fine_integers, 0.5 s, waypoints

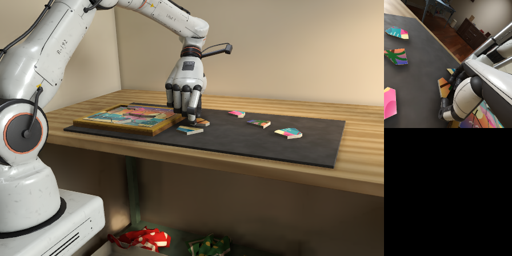R 565 -167 11, 0 0 -100, -97 -22 0, 31, tips 22 30 158, 23 103 159, 9 61 105, -14 57 94, -30 55 85. Camera -385 -569 309, 88 38 -29, 39 -92 -3
56514,-16668,1078,24560,-19547,-55,3115,2249,2969,15789,2285,10295,15930,912,6133,10524,-1404,5702,9354,-3003,5543,8458

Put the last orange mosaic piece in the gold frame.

56468,-16691,1088,24570,-19549,-46,2519,2321,3243,15586,2356,10060,15701,911,6134,10537,-1412,5707,9352,-3043,5522,8491
